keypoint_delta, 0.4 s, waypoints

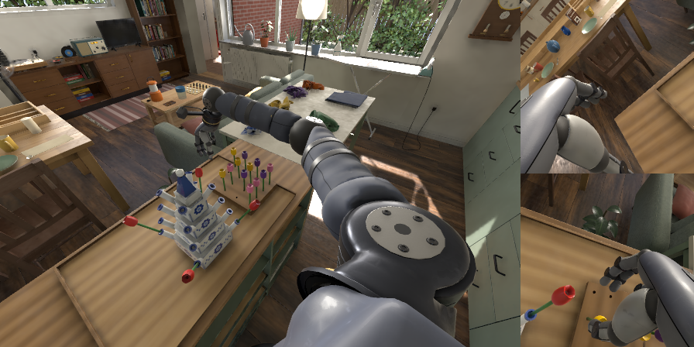R -204 459 599, 6 95 -31, -64 28 72, 46, tips 15 16 125, 24 77 125, 6 77 125, -10 41 64, -22 40 59. L -553 253 42, 0 100 0, 72 0 -70, 96, tips 15 12 123, 21 -106 124, 4 -106 125, -13 -107 122, -28 -104 102. Base. Head -46 43. Camera 707, 0 68 73, 100 0 0

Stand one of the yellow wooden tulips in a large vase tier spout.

R546531479496525565487497550t500500500i500500500m500500500r500499501l501500500 L500500500 B500500500 E500500
